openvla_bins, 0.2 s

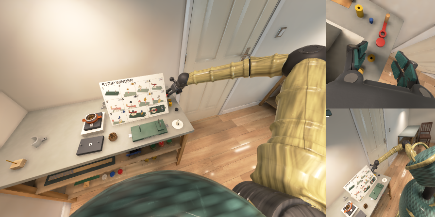R 75 -133 911, -26 23 94, 88 -35 33, 74. Base. Camera 634, 0 -70 -71

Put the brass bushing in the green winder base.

122 137 134 128 128 128 100 128 128 128
